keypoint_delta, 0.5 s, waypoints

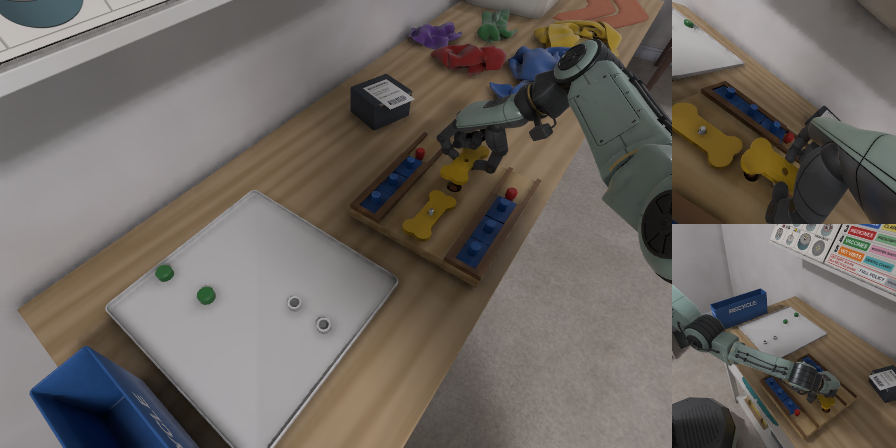R 258 512 571, -1 100 -1, -78 0 63, 19, tips 23 30 129, 23 82 130, 8 54 76, -14 51 67. Base. Camera 573, -2 78 63, 100 3 0

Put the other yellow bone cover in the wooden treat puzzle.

R505507501491499512515499492t500504499i500494498m500499501r500500500 B500500500
